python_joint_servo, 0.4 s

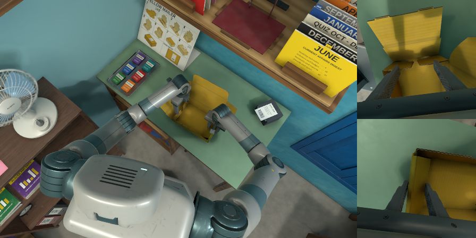R joints 41 30 -69 87 50 -80 70, 556 -179 56, 0 2 -100, 31 95 2, 43. L joints 37 3 -42 67 29 -94 -72, 627 33 87, -2 -5 -100, 95 -32 0, 88. Torso joints 920. Base. Camera 90 -108 1369, 33 10 -94, 29 -96 0
right.servo_j([0.711, 0.527, -1.206, 1.519, 0.864, -1.394, 1.223])
right.gripper.move(0.043)
left.servo_j([0.654, 0.047, -0.733, 1.165, 0.504, -1.634, -1.255])
left.gripper.move(0.088)
torso.move(0.920)
base.move(0.000, 0.000, 0.000)

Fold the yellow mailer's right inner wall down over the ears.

right.servo_j([0.717, 0.539, -1.197, 1.552, 0.872, -1.410, 1.231])
right.gripper.move(0.044)
left.servo_j([0.653, 0.044, -0.734, 1.154, 0.504, -1.626, -1.258])
torso.move(0.921)
base.move(0.000, 0.000, -0.001)
